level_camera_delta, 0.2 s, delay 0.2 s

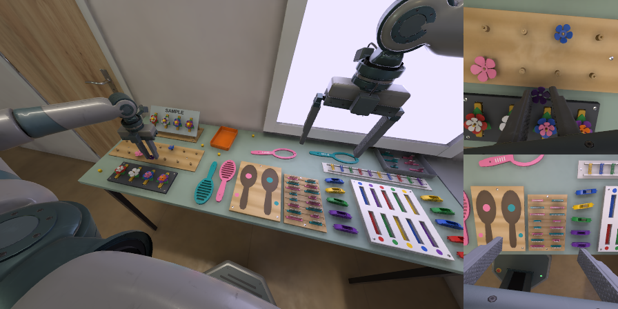R 269 296 306, 0 100 0, 93 0 -36, 128. L -371 535 481, 0 100 0, 100 0 -1, 30. Base. Camera 592, 0 74 67, 100 0 0

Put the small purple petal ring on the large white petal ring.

L432497455500490500498 B500500500
